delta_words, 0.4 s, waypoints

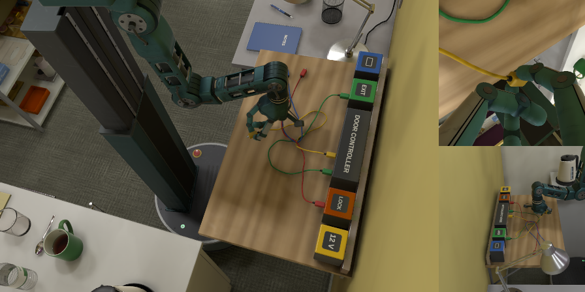R -62 1134 604, -53 80 -30, -73 -60 -33, 23, tips 0 29 107, 13 8 151, -13 8 151. Base. Camera 1207, -14 89 44, 99 16 0

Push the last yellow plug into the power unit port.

R right 9 up 20 near 39 tipnear 2 ccw 18 close 15t500500500i489494495m511493494 B500500500
